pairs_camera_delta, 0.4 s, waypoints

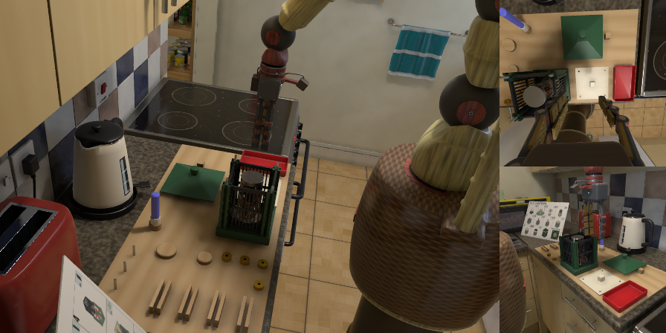R 34 -82 1267, -12 83 54, 16 -52 84, 68. Camera 1738, 11 -84 -54

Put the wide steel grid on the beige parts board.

position x=-20 y=+63 z=-98 rotation rx=-0.3 ry=+0.2 rz=-0.3
